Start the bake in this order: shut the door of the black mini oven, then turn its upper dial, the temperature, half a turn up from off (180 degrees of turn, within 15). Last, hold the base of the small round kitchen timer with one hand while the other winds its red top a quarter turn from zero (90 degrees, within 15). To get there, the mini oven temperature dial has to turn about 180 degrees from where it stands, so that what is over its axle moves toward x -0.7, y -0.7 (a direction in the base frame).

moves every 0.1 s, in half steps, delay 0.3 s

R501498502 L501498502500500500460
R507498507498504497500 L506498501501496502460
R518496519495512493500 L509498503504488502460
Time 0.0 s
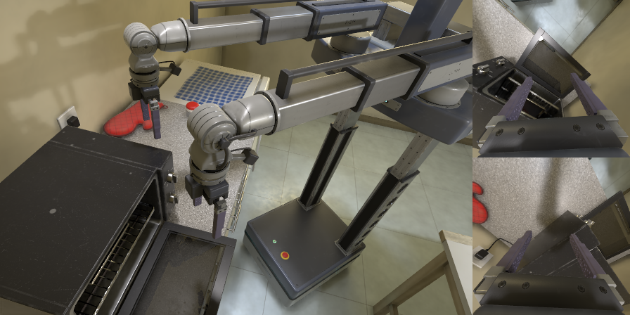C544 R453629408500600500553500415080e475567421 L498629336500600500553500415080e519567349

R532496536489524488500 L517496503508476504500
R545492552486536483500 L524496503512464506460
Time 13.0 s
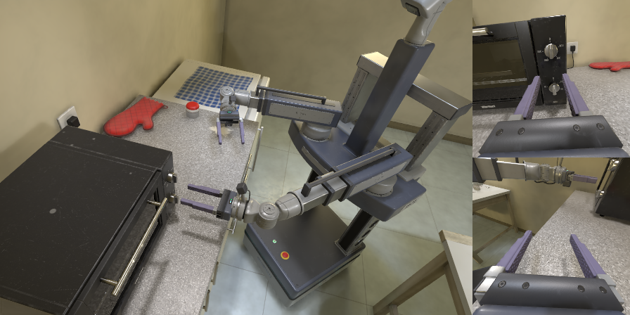C544 R515685462513529405401500486080e531666518 L480666382403500523523500597046e562666379

L502498499
R500494500 L502494499
R500482500e500482500 L502480499e500482500
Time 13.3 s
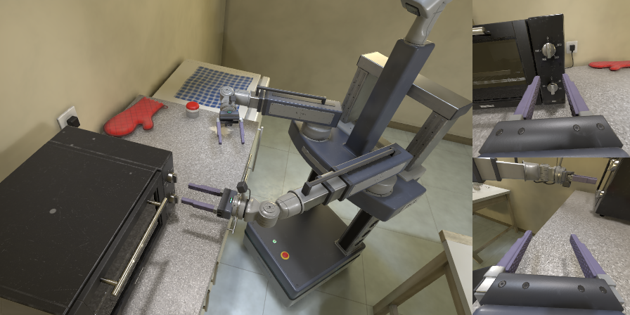C544 R515685462513529405401500486080e531666518 L480666382403500523523500597046e562666380

R500464500e500466500 L500462500e500466500
R502450499e501456502 L500450500e500456500
R502444499e501452502 L500446500e500452500
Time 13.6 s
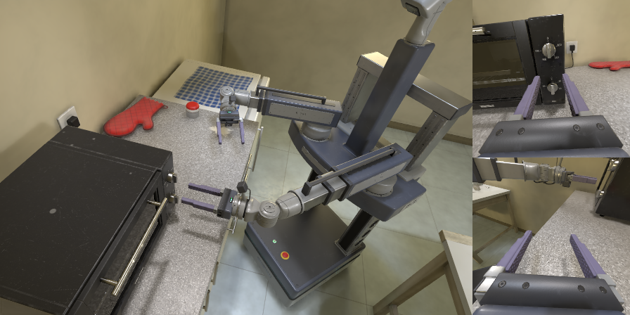C544 R515685462513529405401500486080e531666518 L480666382403500523523500597046e562666380

R502450499e500454500 L502450499e500454500
R500464500e500464500 L502464499e500464500
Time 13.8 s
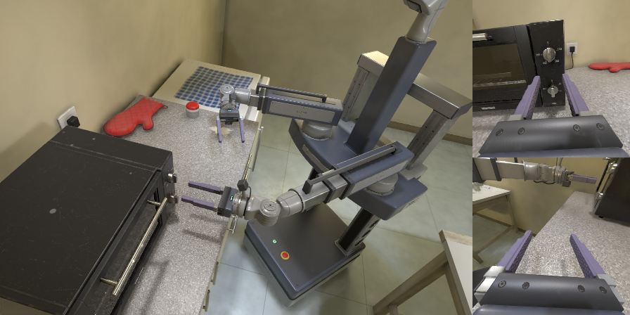C544 R515682462513529405401500486080e531663518 L480663382403500523523500597046e562663380

hold
hold
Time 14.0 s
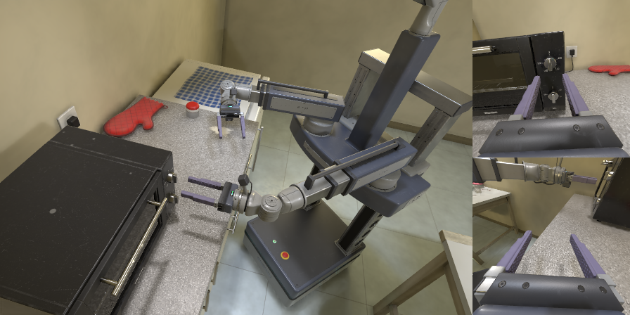C544 R515676462513529405401500486080e531658518 L480658382403500523523500597046e562658380

hold
L500498500
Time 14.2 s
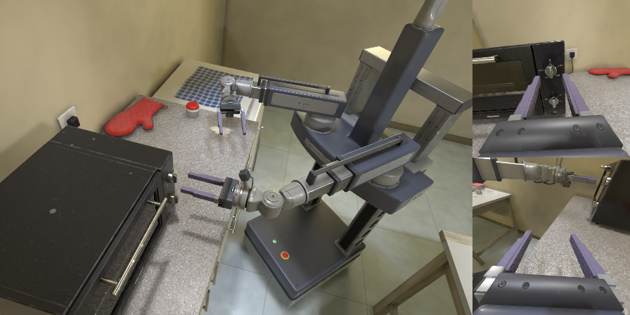C544 R515672462513529405401500486080e531653518 L480653382403500523523500597046e562653380

hold
L500498500500500500493
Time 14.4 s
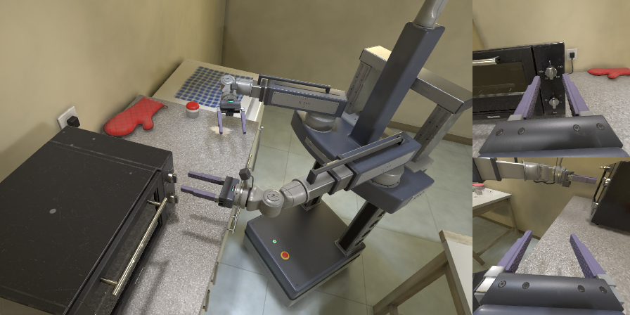C544 R515672462513529405401500486080e531653518 L480653382403500523523500597046e562653380

L493498500
L484498501
L475498505
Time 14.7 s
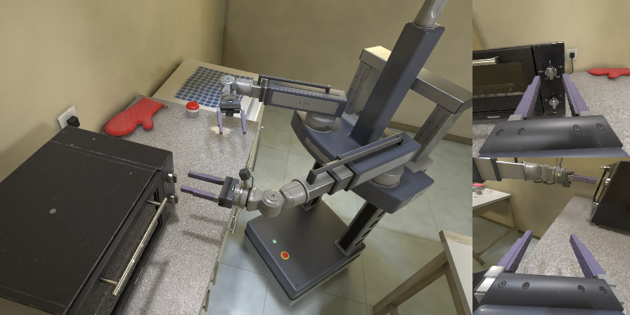C544 R515672462513529405401500486080e531653518 L480653382403500523523500597046e562653380

L468498507
L466498507
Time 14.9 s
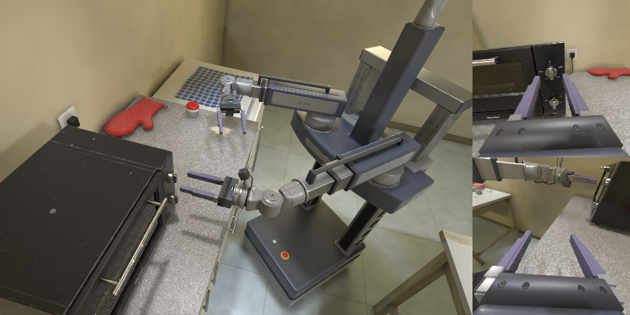C544 R515672462513529405401500486080e531653518 L479653382403500523523500597046e562653380

L470498506
L476498504
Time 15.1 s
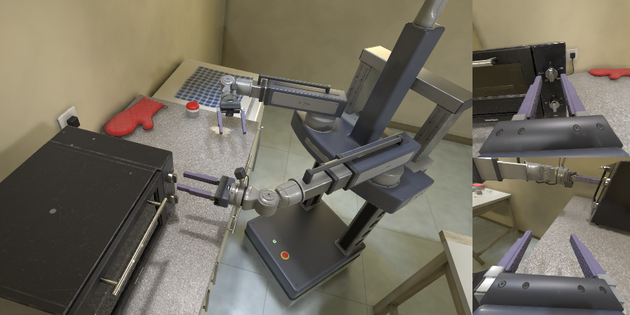C544 R515672462513529405401500486080e531653518 L476653383403500523523500597039e559653380

L483498504
L489498502
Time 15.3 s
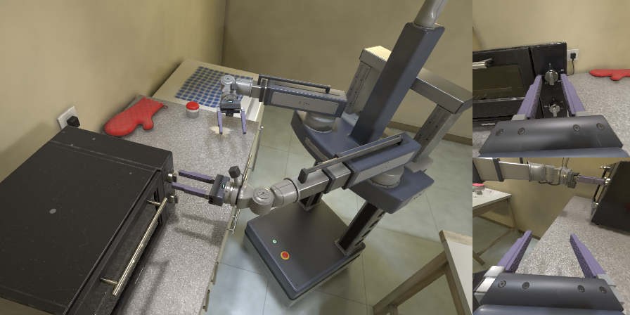C544 R515672462513529405401500486080e531653518 L472653384403500523523500597039e556653381

hold
hold
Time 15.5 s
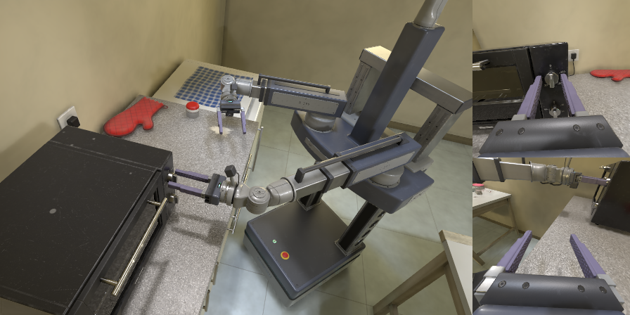C544 R515672462513529405401500486080e531653518 L470653384403500523523500597039e553653381

L501498502500500500461
hold
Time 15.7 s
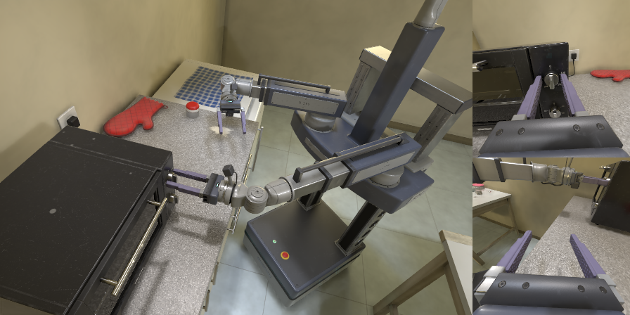C544 R515672462513529405401500486080e531653518 L469653384403500523523500597039e552653381

hold
hold
hold
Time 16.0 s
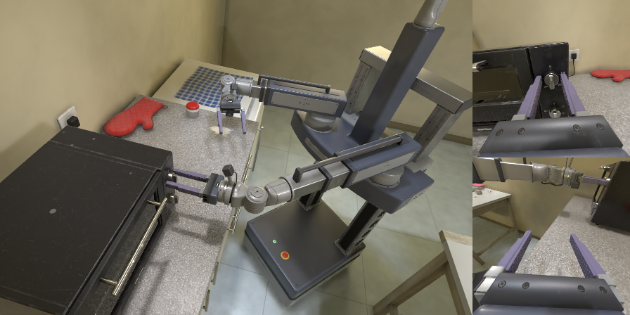C544 R515672462513529405401500486080e531653518 L469653384403500523523500597039e552653381

L502498499
hold
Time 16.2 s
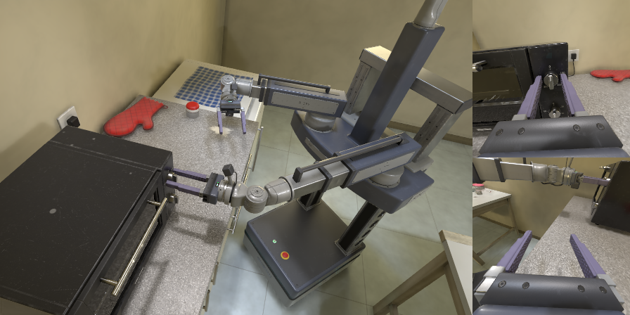C544 R515672462513529405401500486080e531653518 L469653385403500523523500597034e552653381

L502498499486502505500
L502498499467502508500
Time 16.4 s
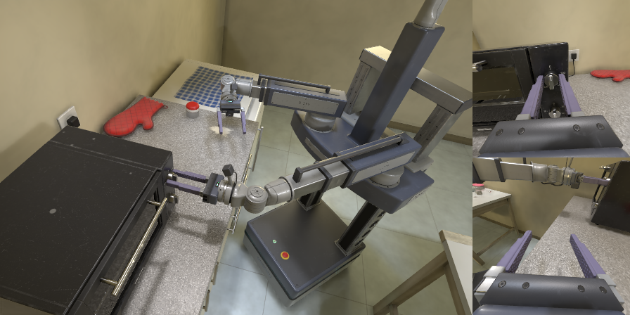C544 R515672462513529405401500486080e531653518 L469653385403500523523500597031e552653381

L502498499438502516500
L502498499413500521500
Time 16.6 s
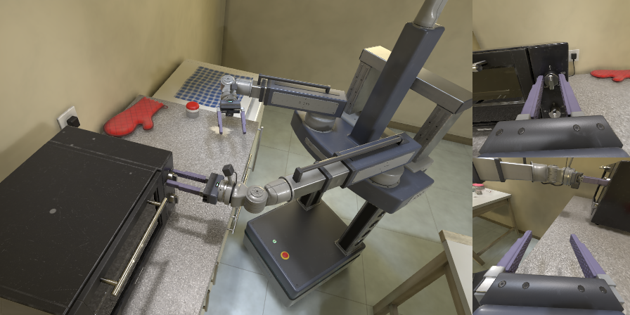C544 R515672462513529405401500486080e531653518 L469653385403500523523501597031e552653381

L502498499398500524500
L502498499392500526500
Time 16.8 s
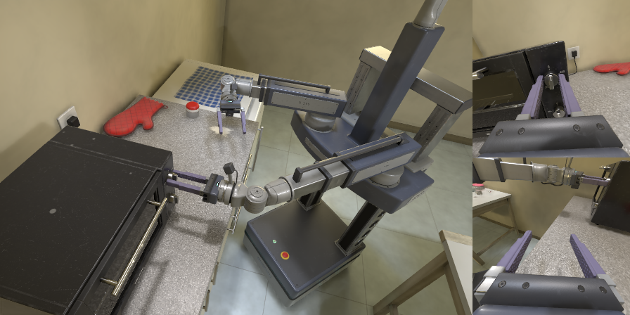C544 R515672462513529405401500486080e531653518 L469653385403500523523516596031e552653381

L502498499392500526500
L502498499392500526500
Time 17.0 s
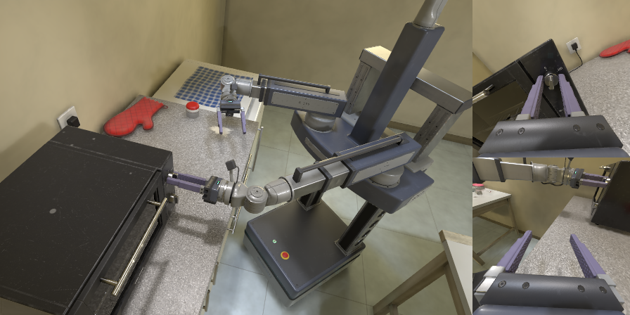C544 R515672462513529405401500486080e531653518 L469653385403500523520548585031e552653381

L502498499392500526500
L502498499392500526500
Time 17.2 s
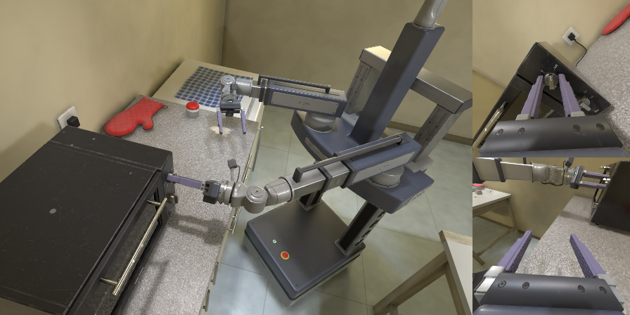C544 R515672462513529405401500486080e531653518 L469653385403500523514578560031e552653381

L502498499392500526500
L502498499392500526500
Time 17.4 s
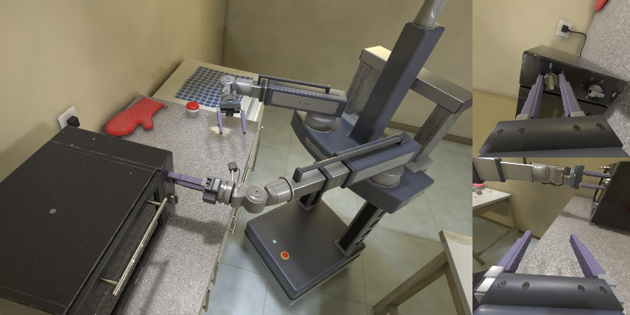C544 R515672462513529405401500486080e531653518 L469653385403500523506596527031e552653381

L502498499392500526500
L502498499392500526500
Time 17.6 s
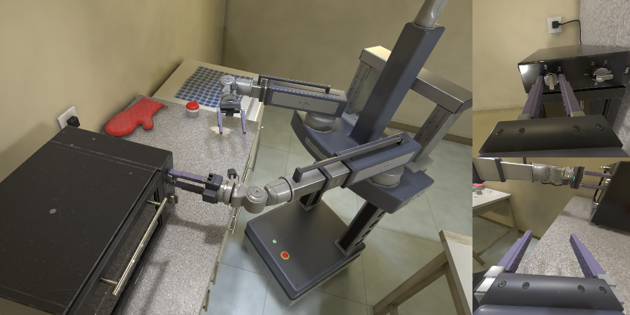C544 R515672462513529405401500486080e531653518 L469653385403500523497599489031e552653381

L502498499392500526500
L502498499393500525500
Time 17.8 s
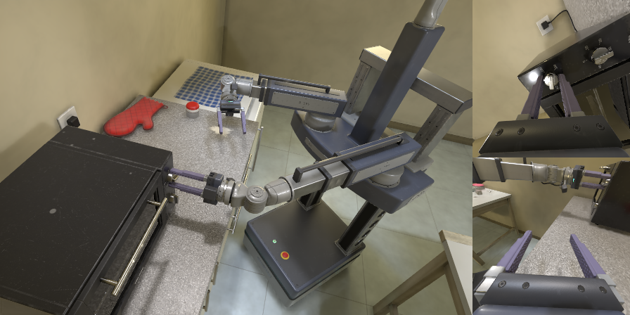C544 R515672462513529405401500486080e531653518 L469653385403500523489587453031e552653381

L502498499407500523500
L502498499425500518500
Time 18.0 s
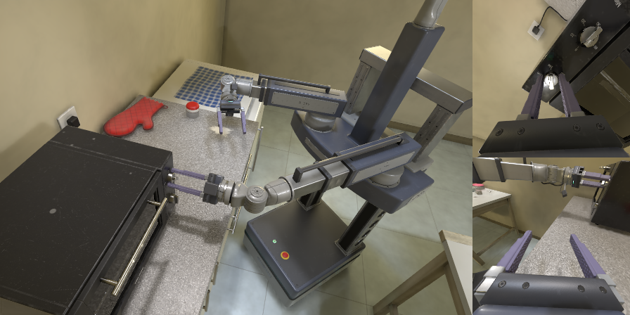C544 R515672462513529405401500486080e531653518 L469653385403500523483569430031e552653381

L502498499454500510500
L502498499479500505500
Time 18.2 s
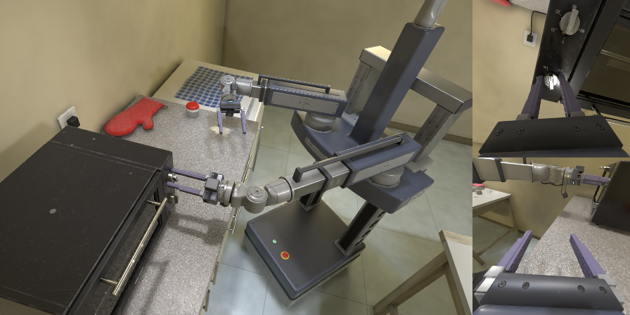C544 R515672462513529405401500486080e531653518 L469653385403500523478528407031e552653381

hold
hold
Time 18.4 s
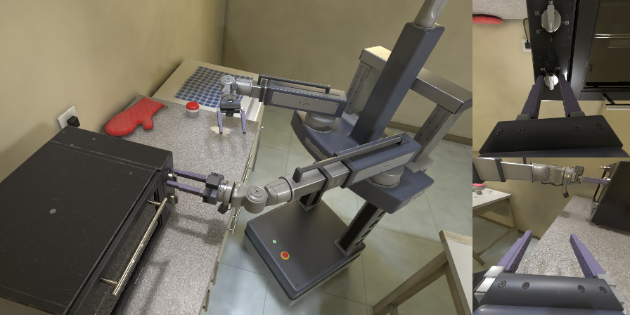C544 R515672462513529405401500486080e531653518 L469653385403500523477505403031e552653381

hold
hold
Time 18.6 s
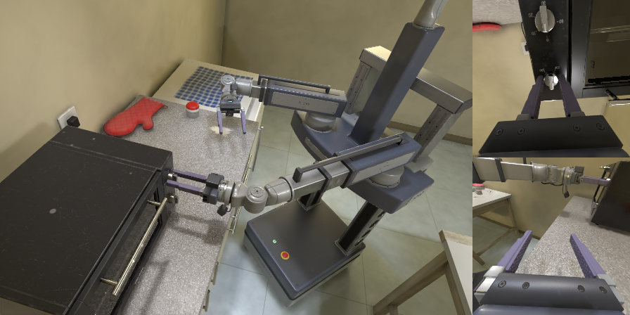C544 R515672462513529405401500486080e531653518 L469653385403500523477499403031e552653381

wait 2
L502498496500500500540
L502498496500500500540
L503498498500500500540
L503498498502500499540
L500498500502502499540
L500498500500502500532
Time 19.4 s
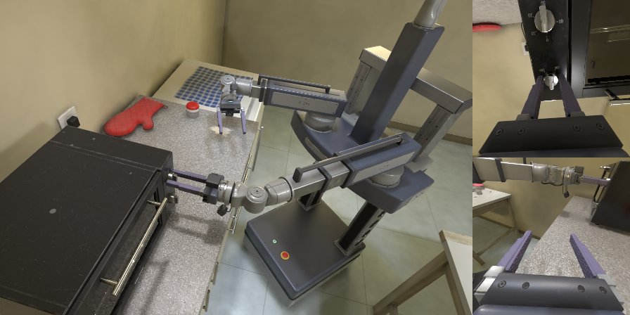C544 R515672462513529405401500486080e531653518 L469653385403500523477499403031e552653381

hold
hold
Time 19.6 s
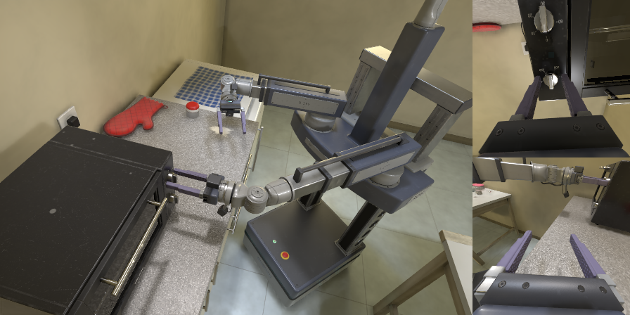C544 R515672462513529405401500486080e531653518 L469653384403500523477500403048e552653381

hold
hold
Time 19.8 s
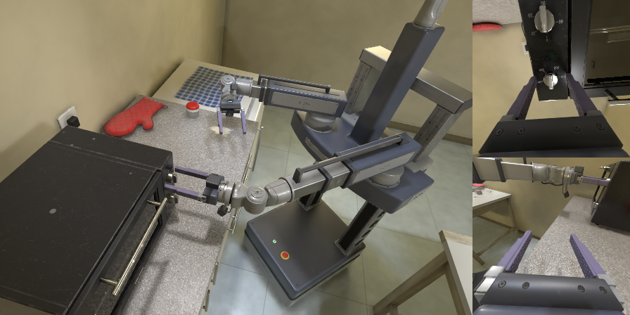C544 R515672462513529405401500486080e531653518 L469653384403500524476500403066e552653381

L502498499
L512498496
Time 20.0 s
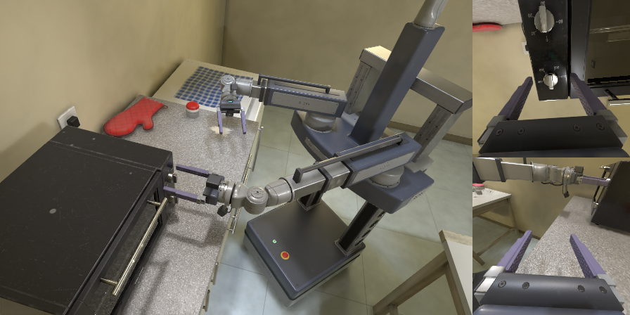C544 R515672462513529405401500486080e531653518 L469653384403500524476500403079e552653381

L524498493502498499500
R498498504 L539502493507498495500
R491498511500502500500 L545508495514496493500
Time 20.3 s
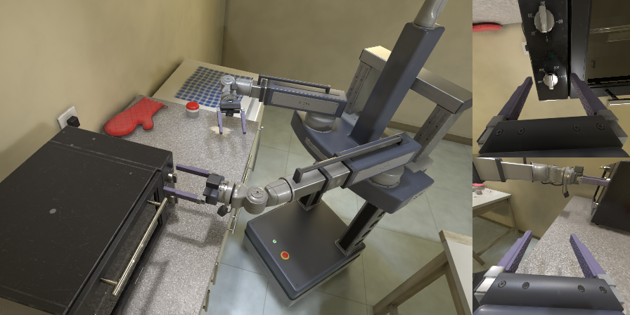C544 R515672462513529405401500486080e531653518 L469653384403500524476500403080e552653381

R481498522500506500500 L545516505529494485500
R474498533500508500500 L537524516541490479500
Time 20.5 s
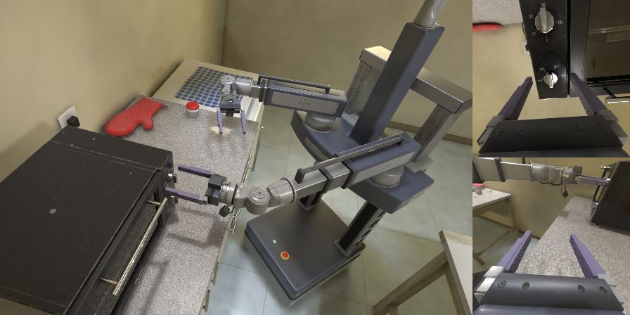C544 R515672462513529405401500486080e531653518 L471653384403500523477500403080e554653381

R467498540500508500500 L528528527552488477500
R463498542500508500500 L521530534556488476500
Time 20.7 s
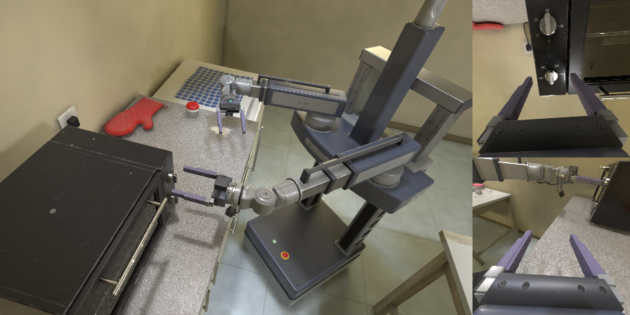C544 R514672463513529405401500487080e531653519 L476654383403501522478505403080e559653381

R463498545500508500500 L514528541556488476500
R464498547500510500500 L508526550557490478500
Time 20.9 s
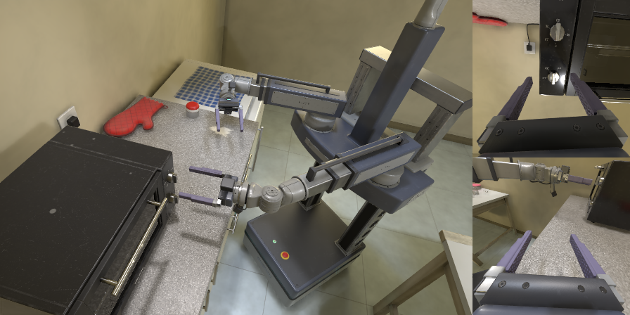C544 R512672466511529405401500489080e530653521 L479656384402504520480516403080e563653384

R465498548500510500500 L501524558559490479500
R466498550500510500500 L496522566559490479500
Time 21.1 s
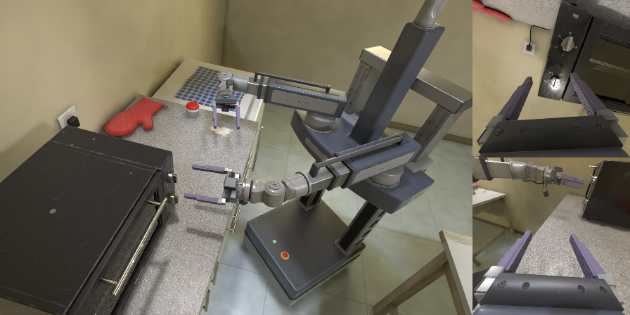C544 R507672471508529405400500492080e527653525 L482660388402510517489540409080e566653389

R466498550500510500500 L492520573560490481500
R467498551500510500500 L488518581560492481500
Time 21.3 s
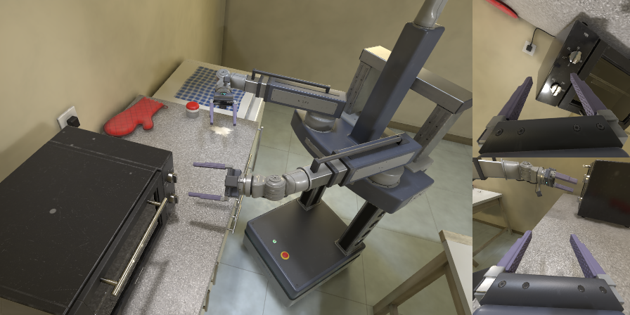C544 R504671476504529404400500495080e525653529 L483662393402515515496558419080e567653394

R467498554500510500500 L484516586560492481500
R467498554500508500500 L481514593560492481500
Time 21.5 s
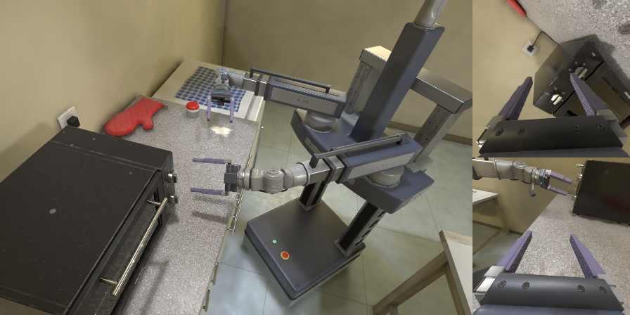C544 R500671481501529404400500499080e523653533 L483665400403518515503574433080e567653399

R467498554500508500500 L480512601561492482500
R468498556500510500500 L480508608561494482500
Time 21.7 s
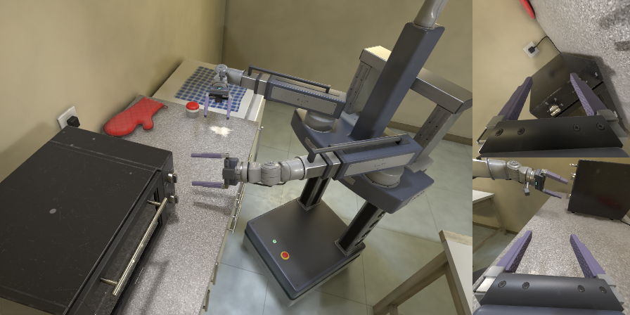C544 R497671487497529404400500503080e522653538 L481667408404522516511586450080e566653405

R471498556500510500500 L479506611561494482500
R472498558500510500500 L481504617561494482500
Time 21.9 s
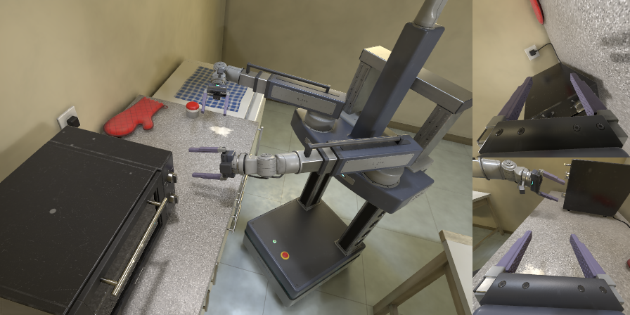C544 R493671492495529404400500506080e520653543 L480668418405524518518593469080e563653412

R474498557500510500500 L483500623561494482500
R472496555500510500500 L487498626561494482500
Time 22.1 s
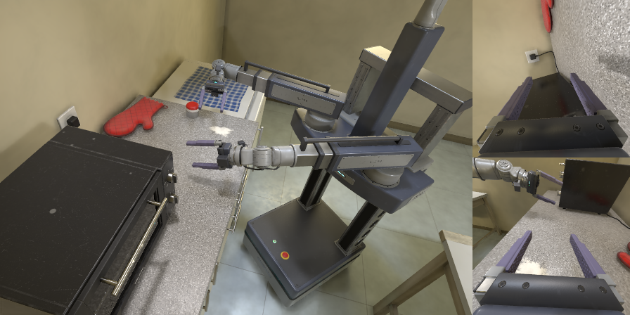C544 R490671498491529405400500509080e518653548 L477670429406526521524596490080e561653419

R474496557500510500500 L489494629561494482500
R475496556500510500500 L493490631562494484500
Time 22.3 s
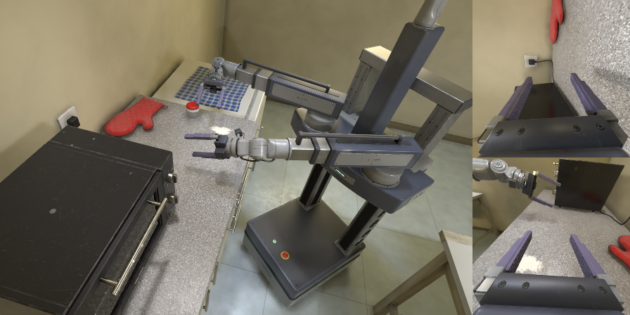C544 R487671505488529405401501513080e517653553 L475670441407527525530595511080e558653427

R478496556500510500500 L499486632562494484500
R479494554498510501500 L505484630562496484500
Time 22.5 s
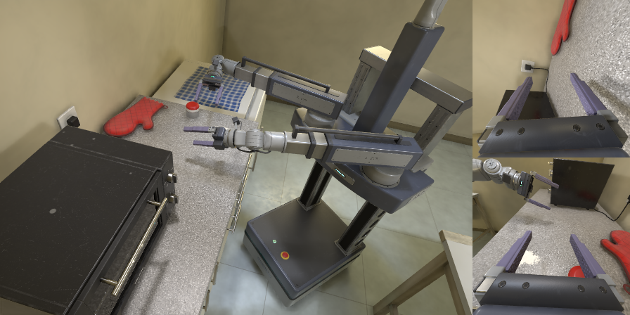C544 R484671511485528405401501516080e516653558 L474670454408527528535588532080e556653436

R479494554498508501500 L509482630562498484500
R479496551498508501500 L513478629562498484500
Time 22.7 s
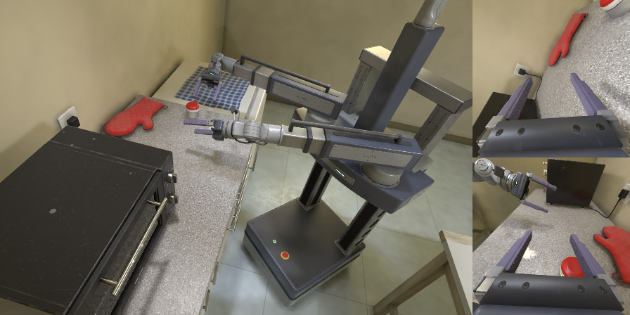C544 R481671517481528406402501520080e515653563 L473670468409526532539577550080e554653445

R481496550498508501500 L519474623560498485500
R483494546498508501500 L524472612559500486500
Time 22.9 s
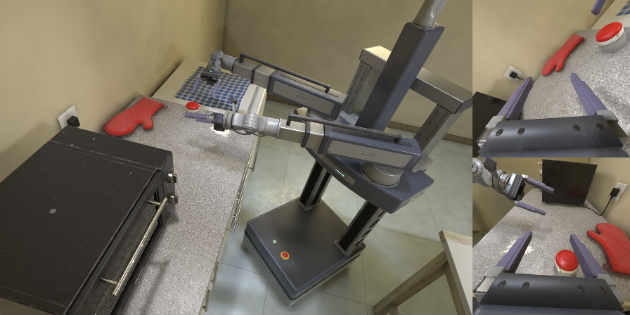C544 R479671523478527406403501523080e514653568 L473668482410524535542562566080e554653454

R486494539498506501500 L524472595553500488500
R489494530498506501500 L523476576544502489500
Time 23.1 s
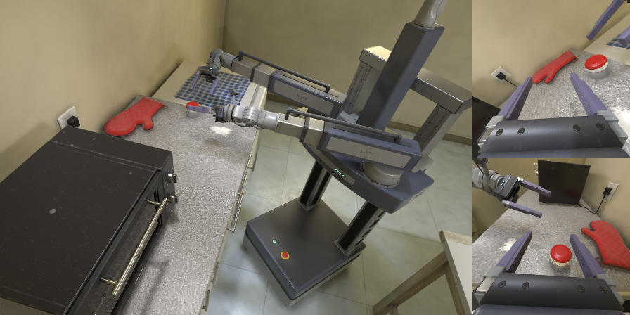C544 R477670528475527407403500526080e513653572 L474666495411521540545544578080e554653463

R492496520 L517480554532502493500
R495496513 L513486533519502496500
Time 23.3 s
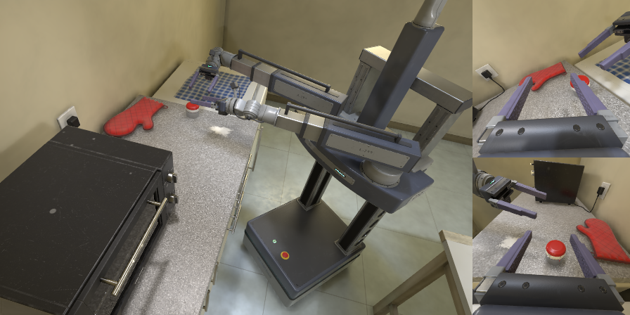C544 R475670534473526408404500528080e512653576 L476664507411517543546525585080e555653471

L507492514509500499500
hold
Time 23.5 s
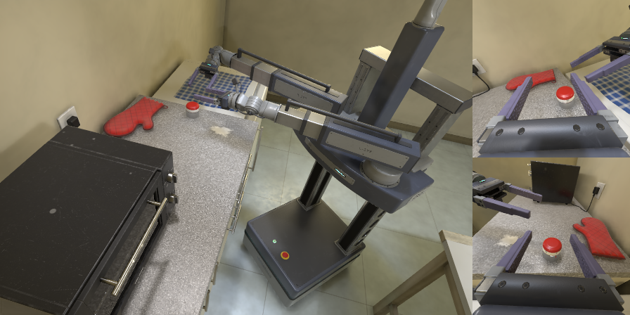C544 R473670537471526408405500530080e512653579 L479662516412513546547509588080e557653477

hold
hold
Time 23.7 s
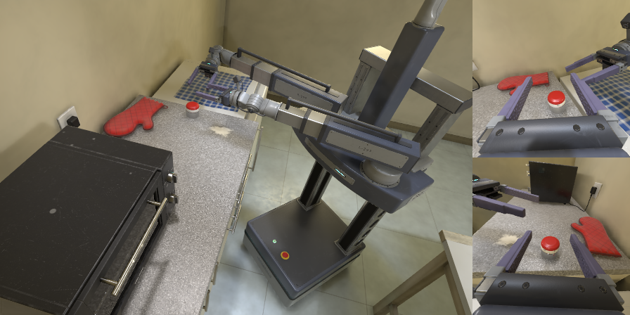C544 R473670538470526408405500531080e512653581 L480660519412511547547503588080e557653479

hold
hold
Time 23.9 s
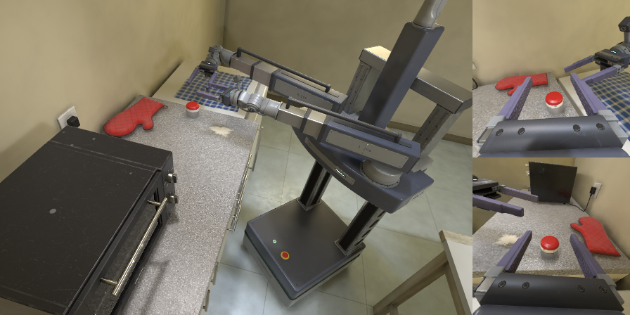C544 R473670539470526408405500531080e511653581 L480660520412511547547500588080e558653480

L499498498
R501498494
hold
R501498497 L501498497
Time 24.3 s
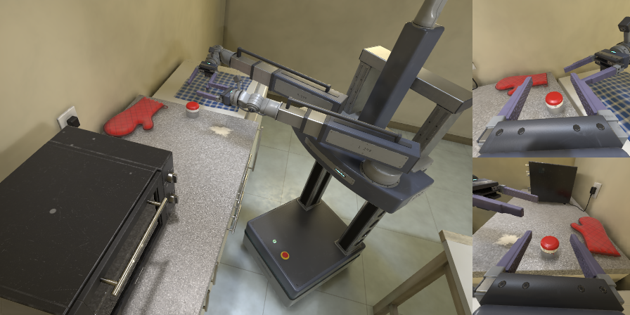C544 R473670539470526408405500531080e511653581 L480660520412511547547500588080e558653480

hold
hold
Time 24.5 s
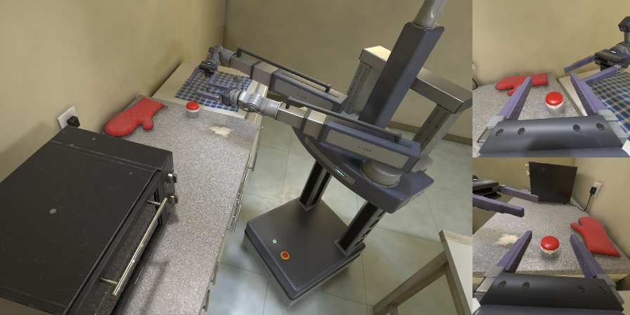C544 R473670539470526408405500531080e512653581 L480660520412511547547500588080e557653480

hold
R501506497e503510501 L501508497e499510498
R501522497e503524501 L501522497e499524498
